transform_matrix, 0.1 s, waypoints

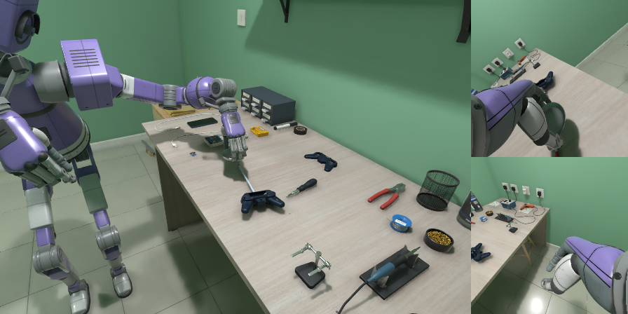R 541 96 261, -25 44 -87, 97 9 -23, 8, tips 15 31 124, 15 63 125, 6 44 75, -10 40 66. L 355 553 88, 0 1 -100, -99 13 0, 67, tips 15 -5 124, 21 -87 125, 4 -87 125, -12 -82 122. Camera 1074 158 550, -75 43 -50, 49 87 1
right matrix: 0.018 0.969 -0.247 0.541 0.895 0.094 0.436 0.096 0.446 -0.229 -0.865 0.261; gripper: 0.008; thumb: 0.015 0.031 0.124; index: 0.015 0.063 0.125; middle: 0.006 0.044 0.075; ring: -0.010 0.040 0.066
left matrix: -0.126 -0.992 -0.002 0.355 -0.992 0.126 0.007 0.553 -0.007 0.003 -1.000 0.088; gripper: 0.067; thumb: 0.015 -0.005 0.124; index: 0.021 -0.087 0.125; middle: 0.004 -0.087 0.125; ring: -0.012 -0.082 0.122

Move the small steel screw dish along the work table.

right matrix: 0.018 0.969 -0.247 0.541 0.895 0.095 0.436 0.096 0.446 -0.229 -0.865 0.261; gripper: 0.007; thumb: 0.015 0.030 0.125; index: 0.015 0.063 0.126; middle: 0.006 0.044 0.074; ring: -0.010 0.040 0.067
left matrix: -0.312 -0.950 0.004 0.366 -0.950 0.312 0.005 0.505 -0.006 -0.002 -1.000 0.087; gripper: 0.052; thumb: 0.015 -0.009 0.124; index: 0.021 -0.085 0.125; middle: 0.004 -0.084 0.125; ring: -0.012 -0.083 0.122
